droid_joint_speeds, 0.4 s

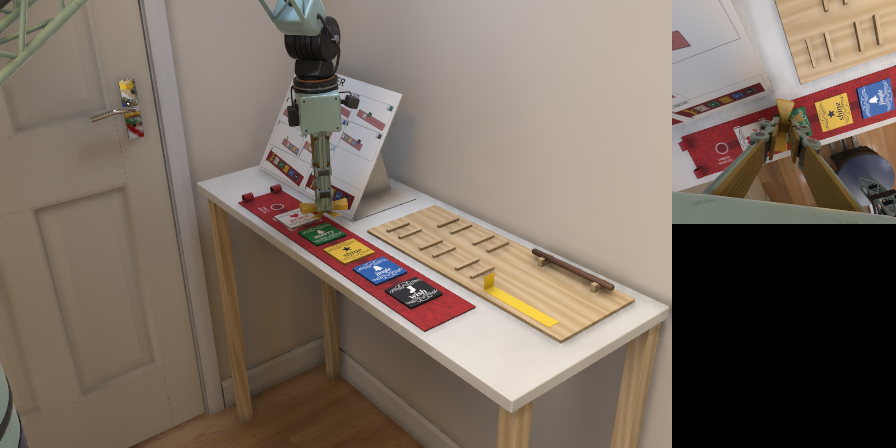R joints -28 60 79 -1 41 55, 854 430 81, 0 -1 -100, -45 -89 1, 19. Torso joints 231. Base. Camera 103 -730 699, 50 74 -44, 82 -57 -4

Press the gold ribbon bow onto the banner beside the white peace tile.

[-0.25, 0.13, -0.33, 0.01, 0.20, -0.61, 0.94, 0.000, 0.000, 0.000, 0.000]
